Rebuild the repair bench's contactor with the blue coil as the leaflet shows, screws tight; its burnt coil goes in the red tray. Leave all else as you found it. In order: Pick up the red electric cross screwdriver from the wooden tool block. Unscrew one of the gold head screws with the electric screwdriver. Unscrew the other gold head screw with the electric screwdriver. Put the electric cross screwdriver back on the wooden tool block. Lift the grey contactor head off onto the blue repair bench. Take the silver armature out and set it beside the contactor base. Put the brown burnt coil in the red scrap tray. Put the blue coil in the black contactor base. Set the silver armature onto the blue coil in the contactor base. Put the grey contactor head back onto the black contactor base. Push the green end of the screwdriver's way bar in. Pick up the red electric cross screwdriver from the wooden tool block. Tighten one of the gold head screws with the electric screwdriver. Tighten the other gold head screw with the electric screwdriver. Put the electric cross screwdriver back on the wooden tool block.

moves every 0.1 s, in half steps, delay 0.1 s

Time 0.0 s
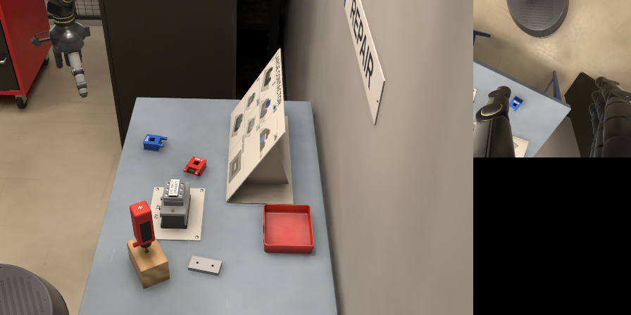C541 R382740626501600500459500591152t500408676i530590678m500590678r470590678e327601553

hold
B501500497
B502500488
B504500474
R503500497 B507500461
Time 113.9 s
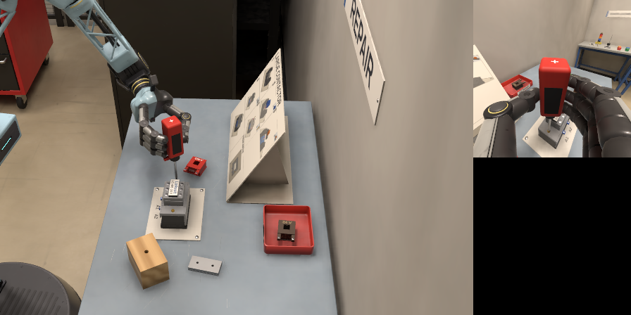C541 R461738546547525415412500452036t500469675i530529678m500528678r470528678e382624563

hold
hold
R500512500
hold
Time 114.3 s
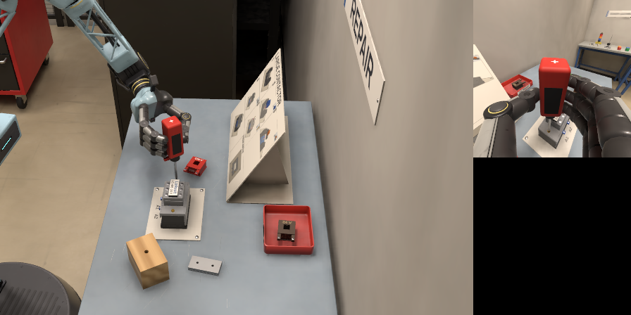C541 R461738546547525415412500452036t500469675i530529678m500528678r470528678e382624563

hold
hold
hold
hold
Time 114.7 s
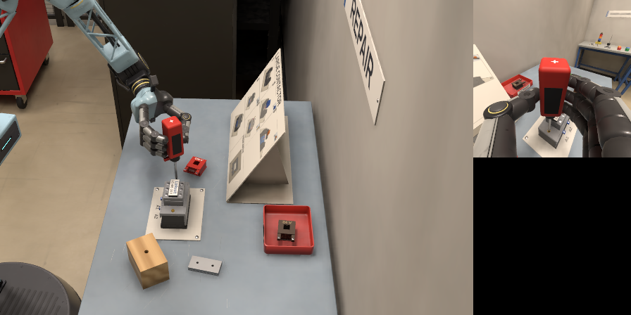C541 R461738546547525415412500452036t500469675i530529678m500528678r470528678e382624563

R499512498
hold
hold
hold
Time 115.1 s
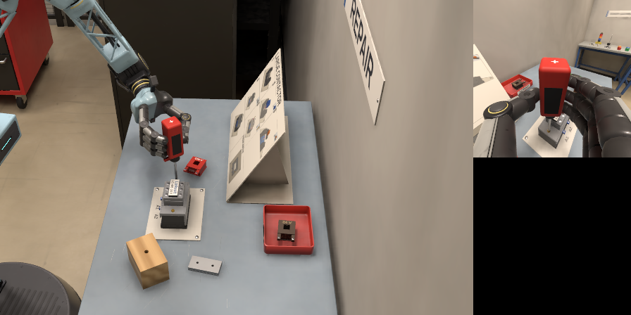C541 R461738546547525415412500452036t500469675i530529678m500528678r470528678e382624563

hold
hold
hold
hold
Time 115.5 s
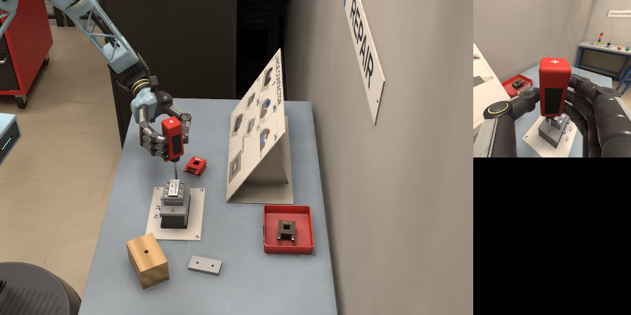C541 R461738546547525415413500451036t500469675i530529678m500529678r470529679e382624563

R500510497501502502500
hold
Rt500519494i500487496m500486496r500483494
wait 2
R499506498501496502500
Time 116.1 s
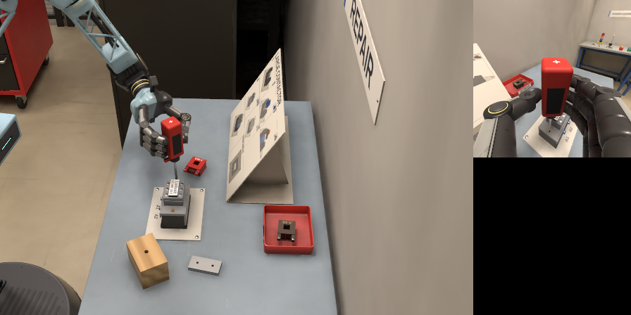C541 R461738546548525416413500450036t500471674i530529679m500530679r470530679e382624563

R497500497501490502500
R497488497500490500500
R499474498
R500448500
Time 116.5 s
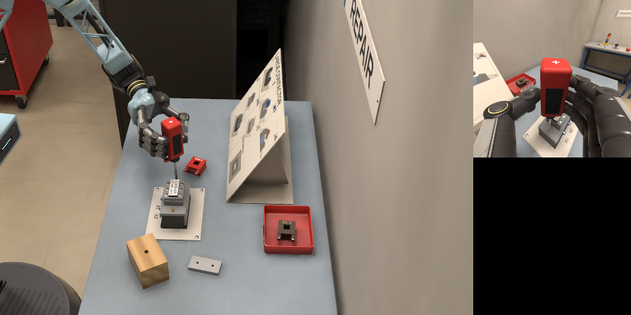C541 R461738546553526419416500445036t500470675i530529678m500529678r470529679e380622561

R497436497
R493442469501504502500
R486458439t500521493r500486496
R480478410500506500500
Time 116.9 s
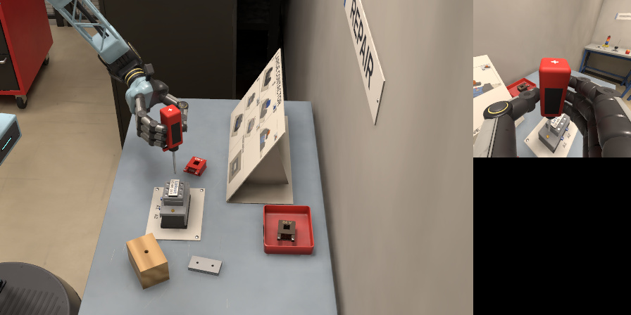C541 R460726542552526418416499446036t500469675i530529678m500529678r470529678e370614555

R475492397499508498500
R474500392500508500500
R474498389500508500500
R472498391500508500500
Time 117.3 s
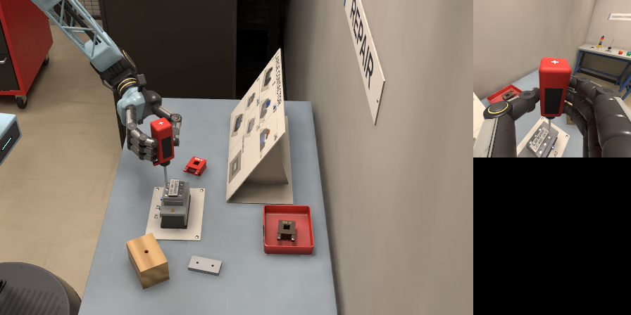C541 R456725522548526416413500450036t500469675i530529678m500529678r470529678e366610548

R474500389500508500500
R475500391500508500500
R474500392500508500500
R475502404500506500500
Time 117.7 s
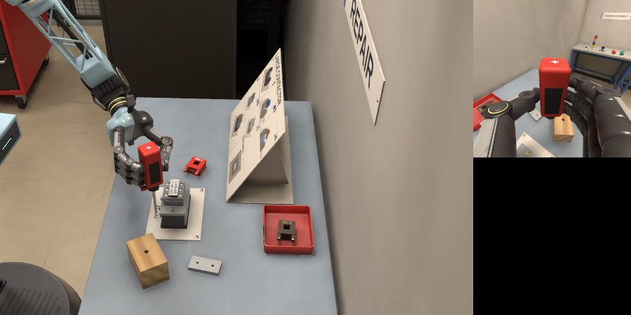C541 R451725499543526414411500455036t500469675i530529678m500529678r470529678e363608541

R479510421500506500500
R487526449
R494542477
R498544494
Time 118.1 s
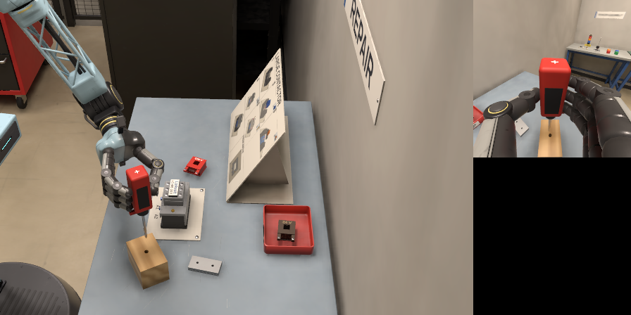C541 R447727485541526412409500458036t500469675i530529678m500529678r470529678e364608537

R499534498
R500518500
hold
R498500501
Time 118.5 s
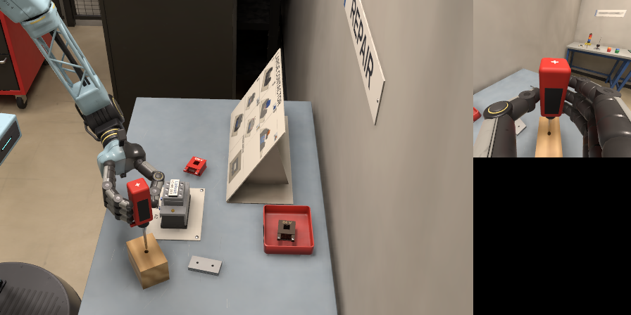C541 R447735484541526412409500458036t500469675i530529678m500529678r470529678e371612538

hold
hold
R500508503498502501500
R498516504
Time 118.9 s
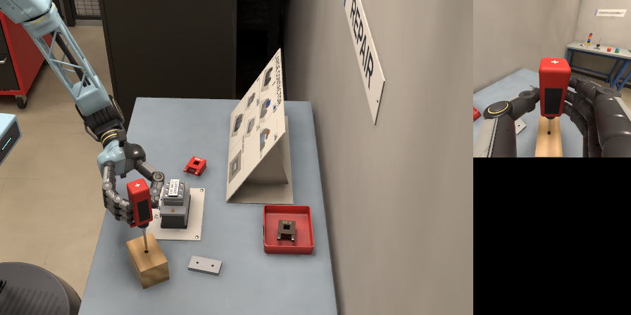C541 R447735484541526412409500458036t500469675i530529678m500529678r470529678e371612538

R498524504
R498526501
R497536500
R500548500
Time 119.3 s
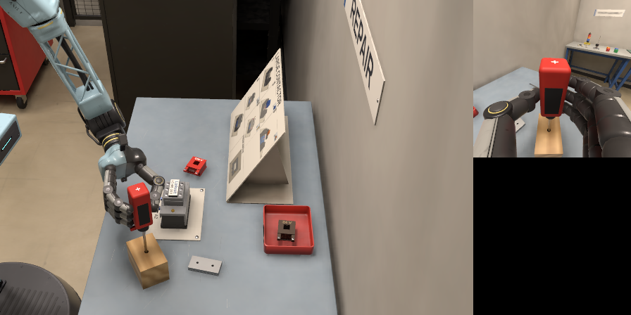C541 R447739485540525412409499459036t500469675i530529678m500529678r470529678e376615538

R500554500
R498552501e549536496
R498540501
R499526498
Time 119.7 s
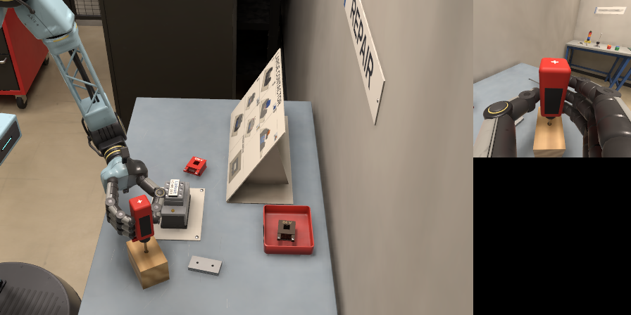C541 R447749485540525412409499459036t500469675i530529678m500529678r470529678e385622539

R499512498
hold
hold
R500502500t500516495i500491497m500490497r500489497
Rt500505499i500497499m500497499r500496499
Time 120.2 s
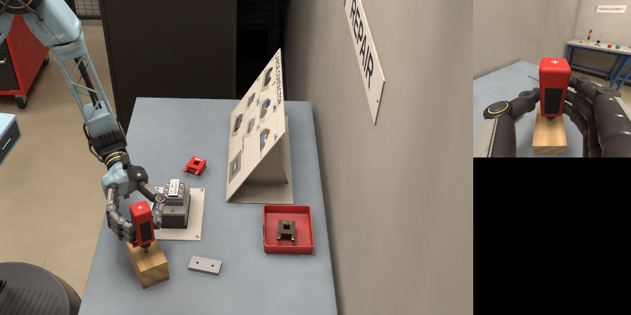C541 R447753485540525412409499459036t500469675i530529678m500529678r470529678e389625539

Rt500499500i500501500m500501500r500501500
hold
Ri500501500m500501500r500501500
Rt500499500i500501500m500501500r500501500
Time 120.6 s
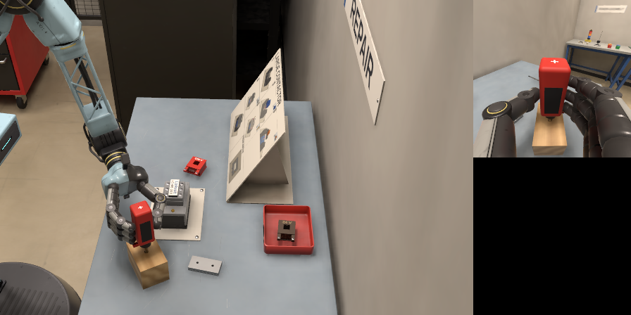C541 R447753485540525412409499459040t500467675i530530678m500530678r470530679e389625539

Rt500497500i500503500m500503500r500503500
Rt500493500i500507500m500508500r500509500
Rt500493500m500506500r500507499
hold
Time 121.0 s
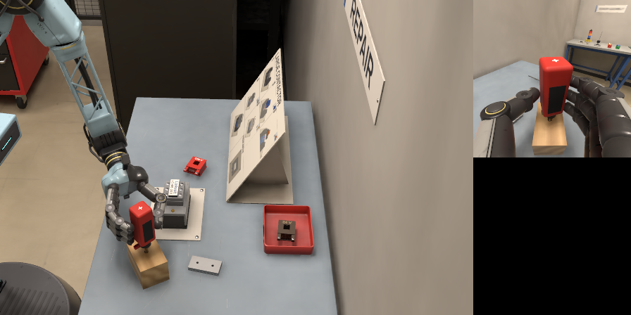C541 R447753485540525412409499459051t500462675i530536678m500536678r470537678e389625539

Rt500498501r500501500
hold
Rr500499500
Rr500499500
hold
R497498503t500499500i500502500m500502500r500501500
R490494519t500495500i500505500m500505500r500505500
R481488536t500492500i500508500m500509500r500508500
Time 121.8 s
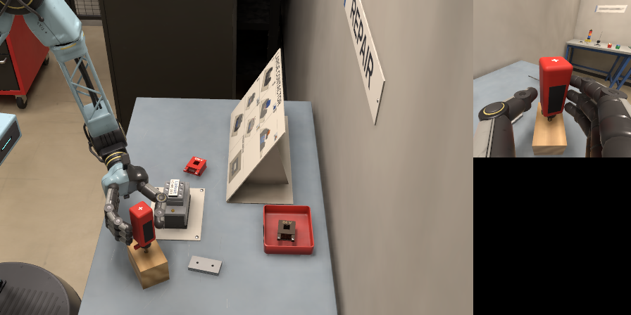C541 R446753485540525412409499459055t500459676i530539678m500538678r470538678e388624539

R475484552t500489500i500510500m500511500r500511500
R473478556t500488500i500511500m500511500r500511500
R473466553t500488500i500512500m500511500r500512500
R473452553500502500500t500488500i500512500m500511500r500511500
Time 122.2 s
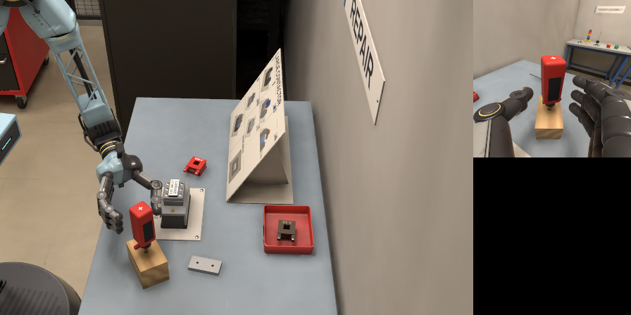C541 R442750494540525412409499458076t500450676i530548678m500549678r470549678e385622543

R475436549m500508500r500508500
R477426545
R482428538
R484438531
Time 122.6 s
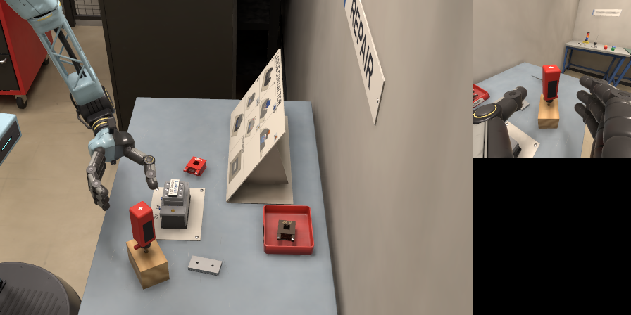C541 R437738504540526412409499459097t500439676i530560678m500559678r470559678e372613546

R489458522
R495474512
R498488504
hold
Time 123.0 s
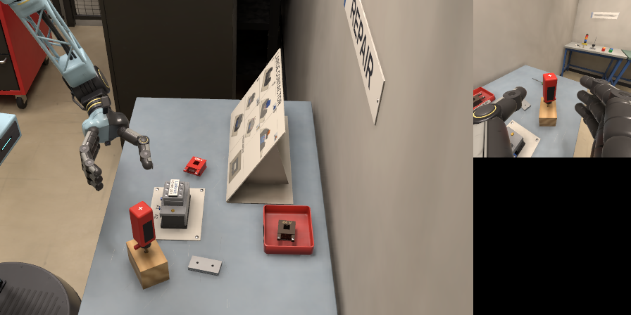C541 R434728509540526412409499459098t500438676i530560678m500560678r470560678e361608545

R500498500
hold
R500500500
hold
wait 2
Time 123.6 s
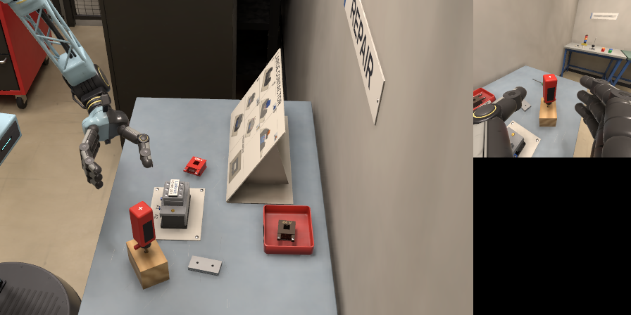C541 R434728509539525412409499459098t500438676i530560678m500560678r470560678e361608545

hold
hold
hold
hold
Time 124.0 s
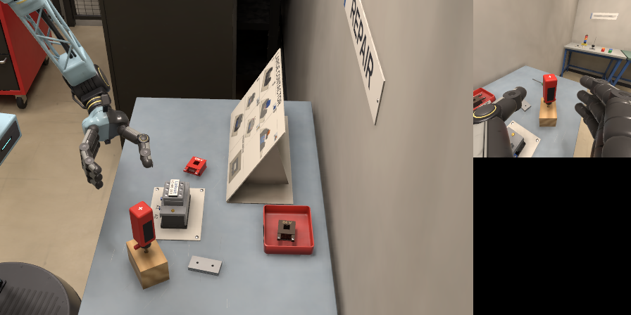C541 R434728509539525412409499459098t500438676i530560678m500560678r470560678e361608546

hold
hold
hold
hold
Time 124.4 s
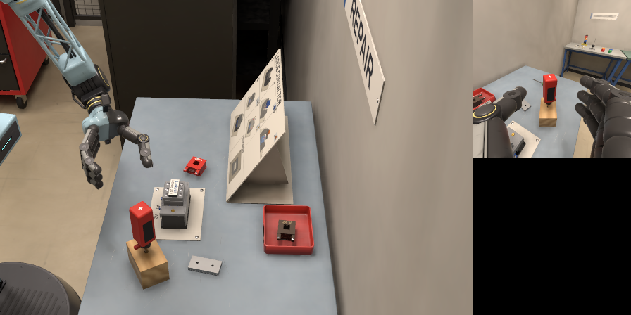C541 R434728509539525412409499459098t500438676i530560678m500560678r470560678e361608546

done
